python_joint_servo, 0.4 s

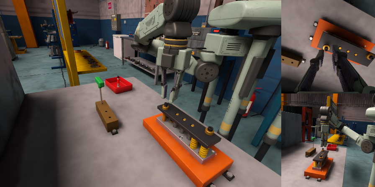R joints 4 108 -63 112 -62 106 -123, 440 329 161, 0 1 -100, -86 52 1, 22. Torso joints 601. Base. Camera 497 738 364, 8 -89 -45, -99 -10 3
arm.servo_j([0.071, 1.893, -1.099, 1.948, -1.078, 1.850, -2.140])
arm.gripper.move(0.022)
torso.move(0.601)
base.move(0.000, 0.000, 0.000)

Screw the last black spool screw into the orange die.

arm.servo_j([0.077, 1.832, -1.116, 1.994, -1.131, 1.848, -2.743])
torso.move(0.600)
